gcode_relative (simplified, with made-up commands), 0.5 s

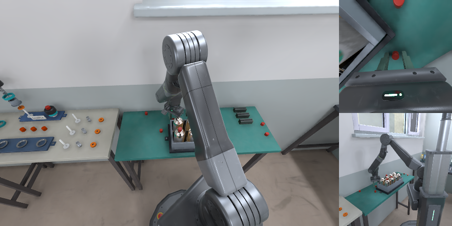R 282 486 15, 0 0 -100, -26 97 0, 36. Base. Camera -119 62 745, 43 50 -75, 76 -65 0

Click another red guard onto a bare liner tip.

G91 G1 X0.5 Y-1.8 Z15.0 A0.0 B0.0 C0.0 S0.2
